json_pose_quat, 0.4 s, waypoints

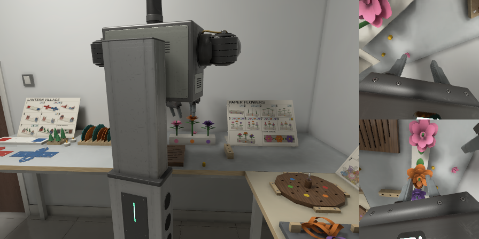R 492 -31 193, -1 0 -100, 84 55 -1, 34. L 592 107 153, 29 -17 -94, 50 87 0, 62. Base. Camera -741 -369 474, 92 32 -24, 32 -95 -1
{"right": {"position": [0.492, -0.031, 0.193], "rotation": [0.003, -0.477, -0.879, 0.003], "gripper": 0.034}, "left": {"position": [0.592, 0.107, 0.153], "rotation": [0.166, 0.254, 0.952, -0.044], "gripper": 0.062}, "base": [0.000, 0.000, 0.000]}

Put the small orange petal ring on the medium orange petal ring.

{"right": {"gripper": 0.047}, "left": {"position": [0.593, 0.107, 0.153]}}
